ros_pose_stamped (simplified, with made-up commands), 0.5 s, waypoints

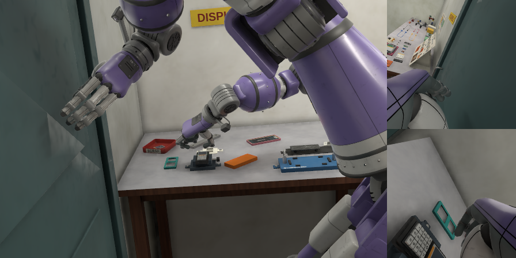R 402 -317 52, 8 -49 -87, 99 16 1, 26, tips 16 18 107, 16 75 107, 6 44 72, -10 40 64. L 459 302 362, 80 23 -55, 32 -95 7, 96, tips 15 12 123, 21 -106 124, 4 -106 125, -13 -107 122. Base. Camera 27 1064 545, 25 -92 -29, -97 -24 -9
right_pose: {position: {x: 0.4018, y: -0.3167, z: 0.0523}, orientation: {x: 0.628, y: 0.734, z: -0.166, w: 0.198}}
right_gripper: {position: 0.0263}
right_thumb: {thumb_x: 0.0161, thumb_y: 0.0184, thumb_z: 0.1069}
right_index: {index_x: 0.0164, index_y: 0.0752, index_z: 0.1073}
right_middle: {middle_x: 0.0064, middle_y: 0.0441, middle_z: 0.0723}
right_ring: {ring_x: -0.0102, ring_y: 0.0403, ring_z: 0.0645}
left_pose: {position: {x: 0.4588, y: 0.3019, z: 0.3619}, orientation: {x: -0.866, y: -0.157, z: -0.473, w: 0.048}}
left_gripper: {position: 0.0960}
left_thumb: {thumb_x: 0.0150, thumb_y: 0.0120, thumb_z: 0.1231}
left_index: {index_x: 0.0211, index_y: -0.1056, index_z: 0.1242}
left_middle: {middle_x: 0.0040, middle_y: -0.1062, middle_z: 0.1253}
left_ring: {ring_x: -0.0126, ring_y: -0.1069, ring_z: 0.1215}
base: {forward: 0.0000, left: 0.0000, turn_left: 0.000}

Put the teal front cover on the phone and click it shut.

right_pose: {position: {x: 0.4889, y: -0.3186, z: 0.0336}, orientation: {x: 0.614, y: 0.745, z: -0.165, w: 0.200}}
right_gripper: {position: 0.0258}
right_thumb: {thumb_x: 0.0160, thumb_y: 0.0183, thumb_z: 0.1068}
right_index: {index_x: 0.0163, index_y: 0.0749, index_z: 0.1077}
right_middle: {middle_x: 0.0064, middle_y: 0.0437, middle_z: 0.0737}
right_ring: {ring_x: -0.0102, ring_y: 0.0401, ring_z: 0.0657}
left_pose: {position: {x: 0.4593, y: 0.3019, z: 0.3615}, orientation: {x: -0.866, y: -0.157, z: -0.472, w: 0.048}}
base: {forward: -0.0001, left: 0.0001, turn_left: 0.000}
